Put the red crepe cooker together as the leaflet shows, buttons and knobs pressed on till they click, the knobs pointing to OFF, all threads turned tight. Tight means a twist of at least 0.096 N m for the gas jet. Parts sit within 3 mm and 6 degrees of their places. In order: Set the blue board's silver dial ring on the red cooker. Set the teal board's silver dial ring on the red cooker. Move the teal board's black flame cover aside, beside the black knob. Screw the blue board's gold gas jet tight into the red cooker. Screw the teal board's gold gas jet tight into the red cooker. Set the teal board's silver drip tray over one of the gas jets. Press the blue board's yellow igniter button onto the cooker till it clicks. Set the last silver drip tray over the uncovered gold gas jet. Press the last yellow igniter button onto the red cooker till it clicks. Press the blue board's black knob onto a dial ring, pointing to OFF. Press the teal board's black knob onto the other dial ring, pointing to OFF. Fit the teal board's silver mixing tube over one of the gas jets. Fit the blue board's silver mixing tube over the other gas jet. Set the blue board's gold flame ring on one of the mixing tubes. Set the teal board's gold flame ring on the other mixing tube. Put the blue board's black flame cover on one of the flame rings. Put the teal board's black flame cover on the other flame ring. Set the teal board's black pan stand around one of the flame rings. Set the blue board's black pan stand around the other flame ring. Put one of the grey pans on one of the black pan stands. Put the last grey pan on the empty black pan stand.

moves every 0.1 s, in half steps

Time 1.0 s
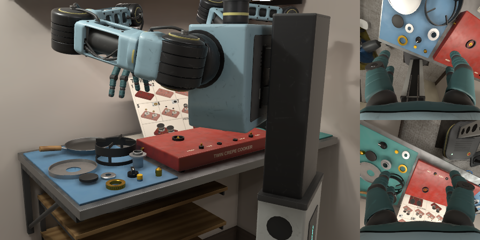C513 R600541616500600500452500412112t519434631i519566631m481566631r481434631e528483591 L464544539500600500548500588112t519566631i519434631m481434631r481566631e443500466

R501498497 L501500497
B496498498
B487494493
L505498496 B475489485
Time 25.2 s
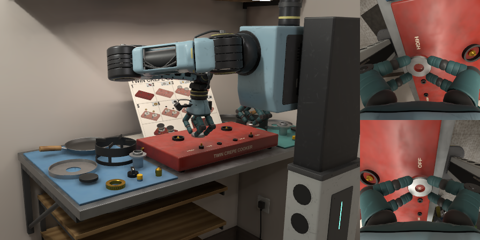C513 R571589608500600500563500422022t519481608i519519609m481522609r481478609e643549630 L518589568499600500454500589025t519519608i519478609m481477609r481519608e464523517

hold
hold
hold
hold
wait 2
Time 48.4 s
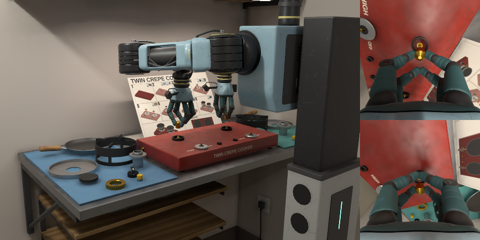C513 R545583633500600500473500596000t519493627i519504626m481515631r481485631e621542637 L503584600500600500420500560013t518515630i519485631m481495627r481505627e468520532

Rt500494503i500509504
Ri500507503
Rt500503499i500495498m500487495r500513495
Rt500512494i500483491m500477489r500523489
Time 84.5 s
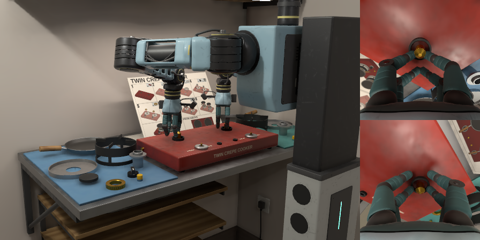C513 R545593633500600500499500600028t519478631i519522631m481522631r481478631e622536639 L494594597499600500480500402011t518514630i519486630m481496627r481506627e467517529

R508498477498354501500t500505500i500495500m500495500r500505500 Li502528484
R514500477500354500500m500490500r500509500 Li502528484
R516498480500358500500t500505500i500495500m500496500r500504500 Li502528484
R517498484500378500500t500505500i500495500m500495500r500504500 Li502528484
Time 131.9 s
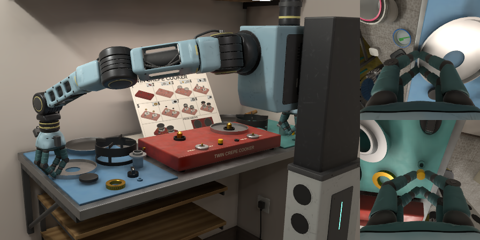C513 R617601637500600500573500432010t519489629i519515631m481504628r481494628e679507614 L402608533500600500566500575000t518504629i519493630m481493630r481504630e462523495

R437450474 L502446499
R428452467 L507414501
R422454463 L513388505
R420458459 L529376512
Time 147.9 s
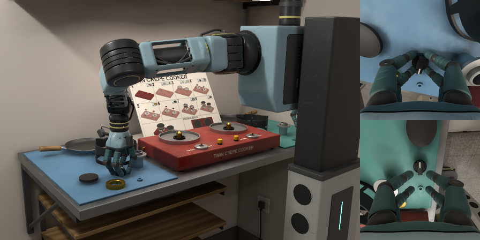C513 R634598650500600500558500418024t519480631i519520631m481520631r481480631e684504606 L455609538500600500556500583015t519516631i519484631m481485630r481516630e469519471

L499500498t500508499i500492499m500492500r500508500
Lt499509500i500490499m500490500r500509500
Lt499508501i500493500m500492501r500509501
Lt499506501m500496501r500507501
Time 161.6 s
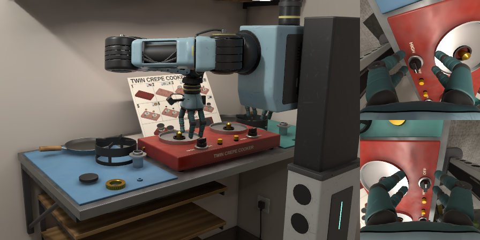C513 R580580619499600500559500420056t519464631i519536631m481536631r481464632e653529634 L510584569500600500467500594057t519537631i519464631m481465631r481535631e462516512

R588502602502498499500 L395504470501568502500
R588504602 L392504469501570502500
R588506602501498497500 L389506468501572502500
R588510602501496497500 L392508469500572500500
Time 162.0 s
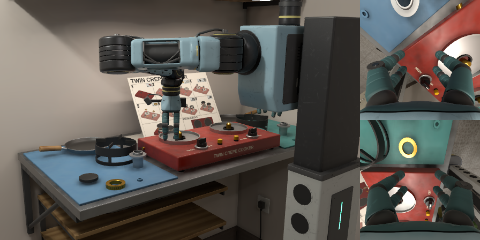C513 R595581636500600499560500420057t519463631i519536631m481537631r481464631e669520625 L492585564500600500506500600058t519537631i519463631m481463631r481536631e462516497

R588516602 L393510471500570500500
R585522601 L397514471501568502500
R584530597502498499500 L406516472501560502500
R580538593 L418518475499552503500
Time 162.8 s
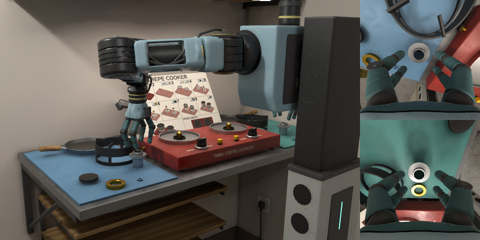C513 R617590663500600499562500421057t519463631i519536631m481537631r481464631e676514619 L467590557500600500553500584058t519537631i519463631m481463631r481536631e464516483

hold
L498500496500500500500
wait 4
R497498499
hold
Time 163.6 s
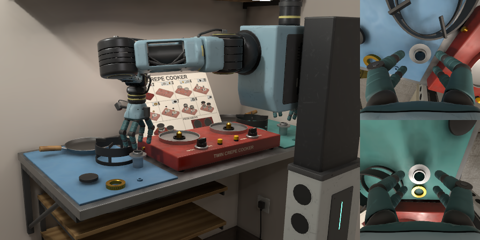C513 R617591663500600500562500421057t519463631i519536631m481537631r481464631e676514619 L466591557500600500554500584058t519537631i519463631m481463631r481536631e464517483

hold
hold
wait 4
R500514496 L499516498
R500530496501498502500 L499532498e495500515
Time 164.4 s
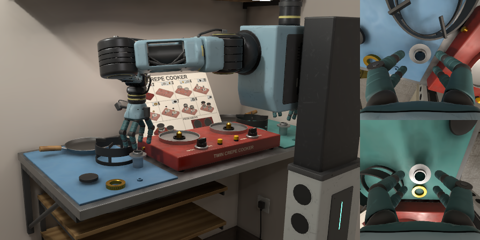C513 R617591663500600500562500421057t519463631i519536631m481537631r481464631e676514619 L466591557500600500554500584058t519537631i519463631m481463631r481536631e464517483

R498540496 L501542497
R499542498 L502542499
R499536498500500500500 L501536497
R501528497t500505500i500495500m500495500r500505500 L499528498t500495500i500505500m500505500r500495500
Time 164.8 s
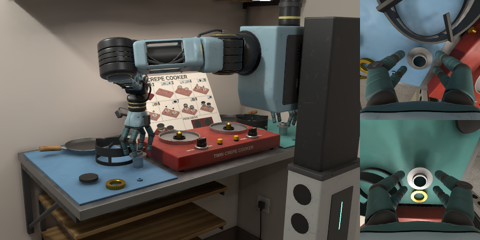C513 R617598663499600500562500422057t519463631i519536631m481537631r481464631e675516620 L467598557500600500554500584058t519537631i519463631m481463631r481536631e464517485

R501518497 L499518498
Rt500505500i500495500r500505500 L501510497t500495500i500505500m500505500r500495500
Rt500505500i500495500m500495500r500505500 L501506497t500495500i500505500m500505500r500495500
Rt500502499m500496499r500504499 Lt500498500i500502500m500501500r500499500
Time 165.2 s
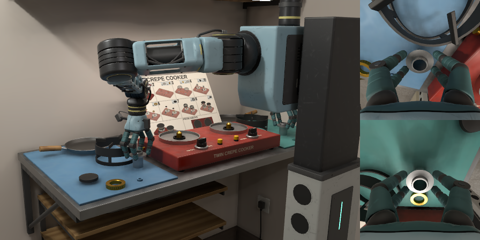C513 R617600663500600500562500422047t519469631i519531631m481532631r481469632e674517620 L467600557500600500554500584048t519532631i519468631m481468631r481531631e463518485

Rt500506499i500491498m500491498r500510498 Lt500496499i500506499m500506499r500494499
Rt500509498i500485497m500485497r500515497 Lt500492498i500512497m500513497r500487497
Rt500511498i500483496m500483496r500517496 Lt500488497i500518495m500519495r500481495
Ri500485496 Li500516496m500517496
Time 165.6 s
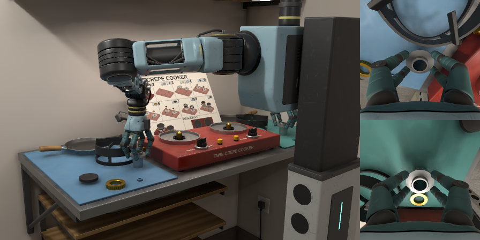C513 R617600663500600500562500422041t519471631i519528631m481529631r481471631e674517620 L467601557500600500554500584040t519528630i519472630m481472631r481528631e463518486

Lr500484496
Rt499508498i500487496m500485496r500515496 Lt500492498i500514497m500514497r500485496
R498486496i500488497m500486497r500514496 L501490497t500493499i500512498m500513498r500487497
R493466494t499507498m500487497 L502474499m500512498r500488497
R477442486t500508498m500486497 L507452506i500511498
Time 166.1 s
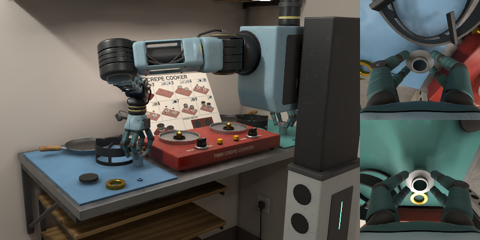C513 R616599663500600500562500422041t519471630i519528631m481529631r481471631e675517620 L467599557500600500554500584040t519528631i519472631m481472631r481528631e464518485

R451424475t500509498i500486496m500485496r500515496 L518434518t499494499m500511498r500489498
R424420462m500484496r500516496 L532424535t499495499i500510498m500510498r500490498
R403428454 L547424550i500509498m500509498r500491498
R388440449e448532547 L557430563t500496499i500508498
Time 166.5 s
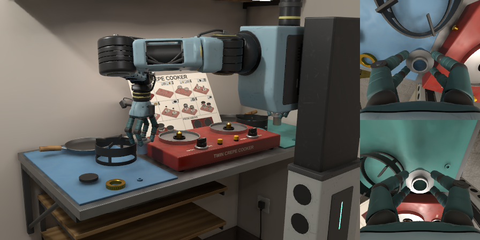C513 R606587658500600500562500422040t519471630i519528631m481529631r481471631e673517622 L471588562500600500554500584040t518528631i519472631m481471631r481528631e463515488

R380450446 L564438571
R377456443 L568446576t500495499i500509498
R376460441 L571454577t500494499i500511498m500511498r500489498
R375464439 L573460578t500493499m500512497r500488497e505480602
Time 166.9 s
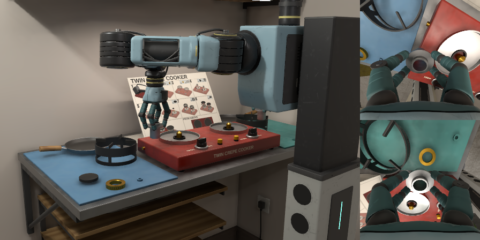C513 R586579649500600500562500422040t519471630i519528630m481529631r481471631e661524631 L481579575499600499554501584040t519528631i519472631m481471631r481528631e461512502

R375468439 L574464580
R375472439 L574474580
R376476441e376522536 L573486578
R386486444 L566496570t500495499i500509498m500510498r500490498
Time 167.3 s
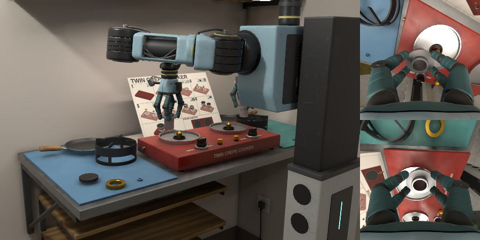C513 R566574640500600500562500422040t519471630i519528630m481529631r481471631e641530638 L493574589499600499554501584040t519528631i519472631m481472631r481528631e464510519

R405498453 L556504557m500509498r500491498
R433504465 L539506538i500508498
R463504479 L523504519
hold
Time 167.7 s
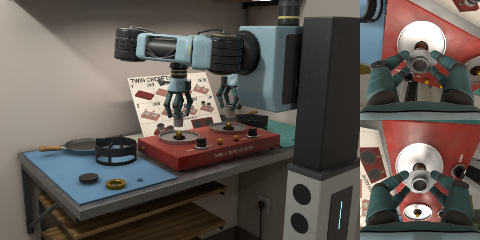C513 R553575633500600500562500422040t519471630i519528630m481529631r481471631e628531640 L501575597500600499554501584040t519528631i519471631m481472631r481528631e467510528

hold
hold
L499500498i500509498m500510498r500490498
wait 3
R502500499
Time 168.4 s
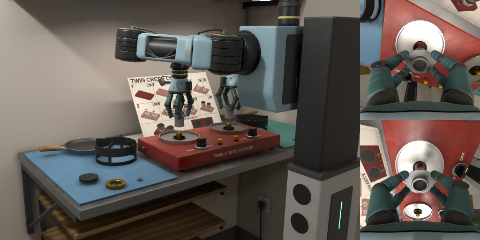C513 R552575633500600500562500422040t519471630i519528630m481529631r481471631e628532640 L501575597500600500554500584040t519528631i519471631m481472631r481528631e467510529

hold
hold
R501498497
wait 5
R498520496 L498520496
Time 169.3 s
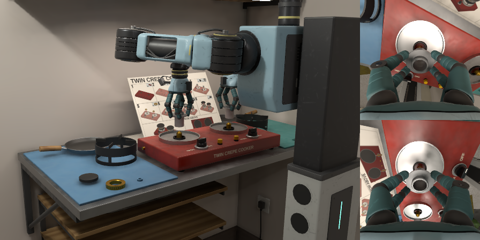C513 R552575633500600500562500422040t519471630i519528630m481529631r481471631e628532640 L501575597500600500554500584040t519528631i519471631m481472631r481528631e467510529

R498540496 L498540496
R498556496 L498556496
R499558498 L501558497
R501550497 L501550497
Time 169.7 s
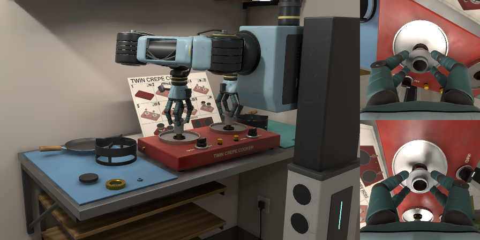C513 R552583633500600500562500422040t519471630i519528630m481529631r481471631e628534639 L501583597500600500554500584040t519528631i519471631m481472631r481528631e467514529

R501538497t500507499i501489498m501488497r501512497 L501540497t499496500i501507499m501507499r501493499
Rt500502499i500496499m500496499r500504499 L501522497t500499500i500502500m500502500r500497500
Rt500499500i500501500m500501500r500499500 Lt500501500i500499500m500499500r500501500
Rt500497500i500503500m500503500r500497500 Lt500503500i500497500m500497500r500503500
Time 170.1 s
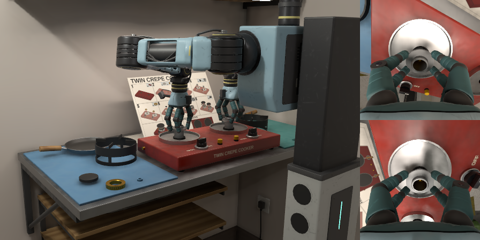C513 R552587633500600500562500422043t519470630i519529631m481530631r481470631e629536639 L501588597500600500554500584042t519529631i519471631m481471631r481529631e467516530

Rt500495500i500505500m500505500r500495500 Lt500505500i500495500m500495500r500505500
Rt500493500i500507500m500506500r500493500 Lt500508500i500492500m500493500r500508500
Lt500506500i500495500r500506500
Rt499497500r500497500 Lt500503500m500497500
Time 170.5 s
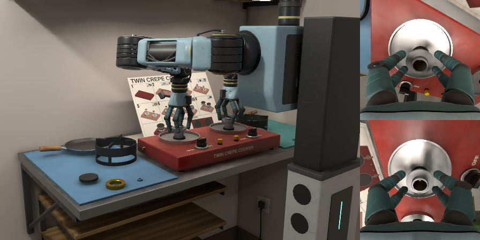C513 R552587633500600500562500422055t519464630i519535631m481535631r481464631e629536639 L501588597500600500554500584056t519536631i519464631m481465631r481536631e467516530

Rt499500500 Lr500501500
R499490498t500500501 L498486496
R499478498 L497464493
R502462499500498500500t500499500i500502500m500502500r500499500e494492502 L490448480t500501500i500498500m500498500r500502500e492472480
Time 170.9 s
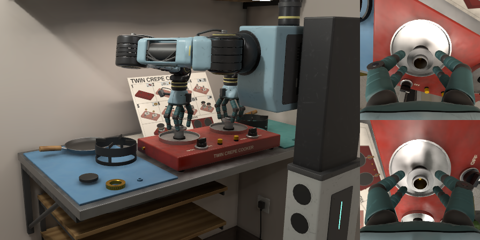C513 R552586633500600500562500422057t519463631i519537631m481537631r481463631e628536639 L501585597500600500554500584057t519537631i519464631m481464631r481537631e467515529

R508448499500494500500t500499500e500480506 L479446459500498500500
R516448502500492500500 L463456433
R528458504499488498500 L449470409500496500500
R544474512499486498500 L439482389500494500500
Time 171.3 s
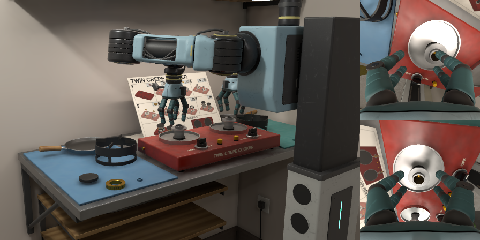C513 R555578634500600500566500425060t519462631i519538631m481538631r481463631e630533640 L495578586500600501553500585059t519537631i519462631m481462631r481538631e464511519

R562488520500480500500 L433492381498494501500
R578498526500476500500 L432500377498494501500
R588502529500472500500 L432504377497494499500
R590506530502472499500 L431504375497494499500
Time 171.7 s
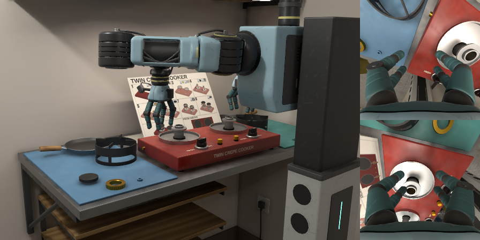C513 R567578639499600499576500435060t519462631i519538631m481538631r481463631e642530638 L484577566500600501550499587059t519537631i519462631m481462631r481538631e462512496

R592506529502472499500 L431506375497494499500
R589510528501472497500 L431508375498494501500
R589514528499472498500 L431510375498492501500
R588524529499472498500 L431514375
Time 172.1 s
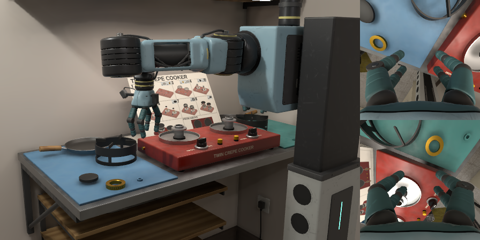C513 R582580644500600500585500448060t519462631i519538631m481538631r481463631e656526633 L472579546500600501546499589059t519537631i519462631m481462631r481538631e468515472

R585534528500472500500 L432518377498494501500
R577546524500472500500 L432528379498494501500
R568558522502474499500 L434540382498492501500e570512419
R554568516502476499500 L437558390e559510439
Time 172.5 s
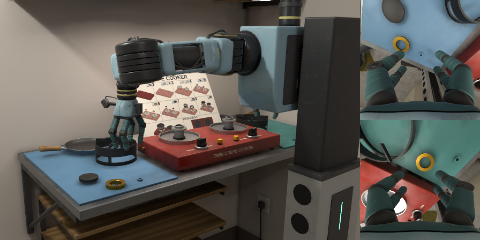C513 R594588648500600499592500462060t519462631i519538631m481538631r481463631e666522627 L461583527500600501543499590059t519537631i519462631m481462631r481538631e480516455

R540572512502478499500 L448576405498494501500e545512457
R525568507500484500500 L460586425
R515558505500490500500 L475586450
R507542501 L488568470
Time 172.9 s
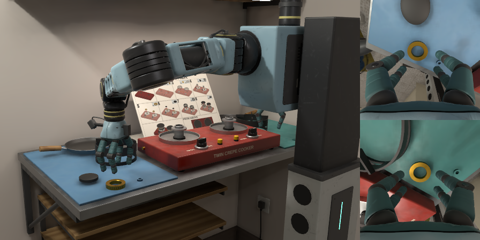C513 R598598650500600499595500470060t519462631i519538631m481538631r481463631e668523626 L455597516501600500541499591059t519537631i519462631m481462631r481538631e486518450

L495540487
hold
hold
R501500497
hold
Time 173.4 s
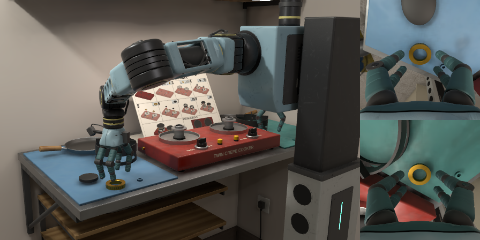C513 R599601650500600499596500470060t519462631i519538631m481538631r481463631e668523626 L455600515500600500541500591059t519537631i519462631m481462631r481538631e485518450

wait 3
L501500497
hold
hold
R499512498 L502514499
R499526498502498499500 L500528500500498500500
R499536498 L500538500
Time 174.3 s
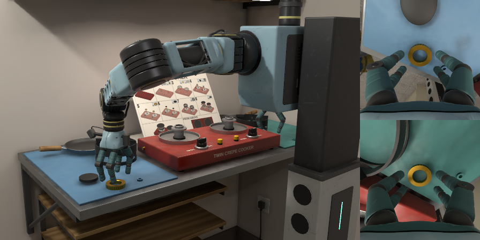C513 R598603650500600500596500471060t519462631i519538631m481538631r481463631e667524626 L455603515500600500541500591059t519537631i519462631m481462631r481538631e484518451

R500538500 L499538498
R502532499 L501532497
R501524497t500505500i500495500m500495500r500505500 L501526497t500495500i500505500m500505500r500494500
R501516497 L501516497r500490500
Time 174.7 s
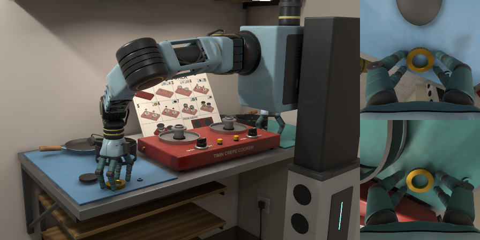C513 R598608650500600500596500471056t519464631i519536631m481536631r481464631e666526627 L455608515500600500540500591055t519535631i519464631m481464631r481536631e482517453

Rt500505500i500495500m500495500r500505500 L500510500t500495500i500505500m500505500r500495500
Rt500505500i500495500m500495500r500505500 Lt500495500i500505500m500505500r500495500
Rt500505500i500495500m500495500r500505500 Lt500495500i500505500m500505500r500496500
R499500498i500495500m500495500 L501502497t500499500i500501500m500502500r500499500
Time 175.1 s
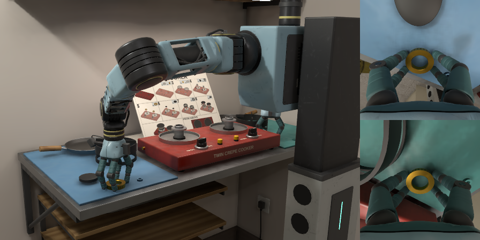C513 R598609650500600500596500471045t519470631i519531631m481531631r481469631e666526627 L455609515500600500540500591045t519530631i519469631m481468631r481530631e482517453

R499500498i500497500 Lt500496499i500506499m500507499r500493499
Rt500505499i500491499m500491499r500510499 Lt500492498i500513497m500513497r500487497
Rt500509498i500485497m500484497r500516497 Lt500489498i500517496m500518496r500482496
Rt500510497i500484496m500484496r500517496 Lr500483496
Rt500509498 Lm500515497
